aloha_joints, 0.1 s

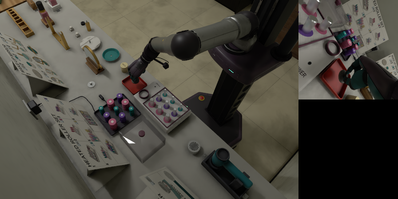R joints -4 75 -50 112 -43 -63 25, 470 -250 70, 10 -33 -94, 95 31 0, 0, tips 15 36 124, 16 57 125, 7 45 63, -10 43 56, -22 42 51. Torso joints 780. Base. Camera 799 441 1067, -27 -45 -85, -84 54 -2
[-0.067, 1.311, -0.873, 1.948, -0.753, -1.097, 0.428, 0.00, 0.015, 0.036, 0.124, 0.016, 0.057, 0.125, 0.007, 0.045, 0.063, -0.010, 0.043, 0.056, -0.022, 0.042, 0.051, 0.780, 0.000, 0.000, 0.000]

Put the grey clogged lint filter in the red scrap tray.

[-0.064, 1.323, -0.867, 1.942, -0.741, -1.098, 0.423, 0.00, 0.017, 0.047, 0.120, 0.018, 0.047, 0.122, 0.007, 0.045, 0.063, -0.010, 0.043, 0.056, -0.021, 0.042, 0.051, 0.780, 0.000, 0.000, 0.000]
